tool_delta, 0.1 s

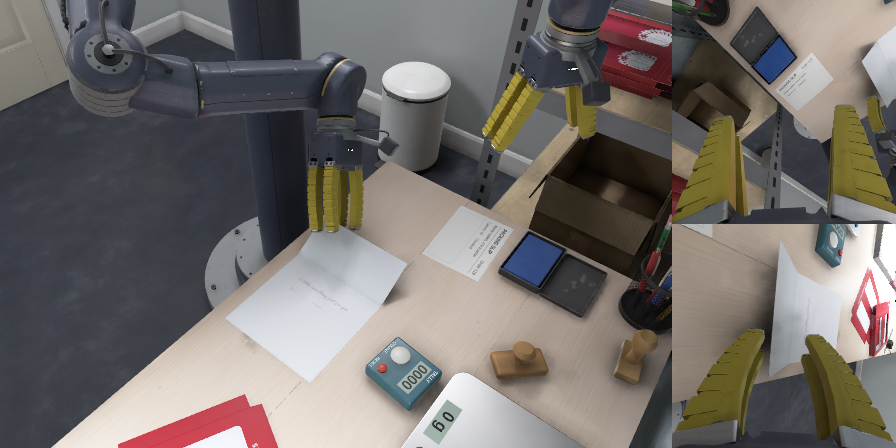R 2 664 641, 1 75 -66, -52 -56 -64, 51. L 296 491 658, 0 100 0, -97 0 -25, 110. Camera 1434, 0 71 70, 100 0 0

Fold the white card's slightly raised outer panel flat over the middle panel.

R495500510500500500499 L500500500
